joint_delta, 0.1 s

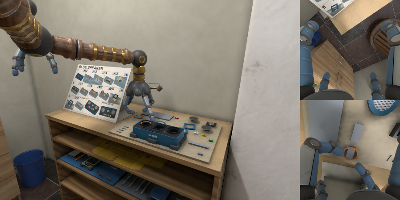R joints -46 76 98 88 106 81 -2, 744 -196 39, 2 3 -100, -75 67 0, 46, tips 0 -33 163, 146 0 158, 0 33 163, -141 0 162. L joints 61 99 -91 116 -82 85 -35, 609 296 262, 0 0 -100, 0 -100 0, 195, tips 0 110 179, 110 0 179, 0 -110 179, -110 0 179. Torso joints 410. Camera -52 -509 373, 91 29 -29, 30 -95 1

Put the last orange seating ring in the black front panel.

R501493497496507502502499t500501500i500500500m500500500r495500496 L500500500499501500500500
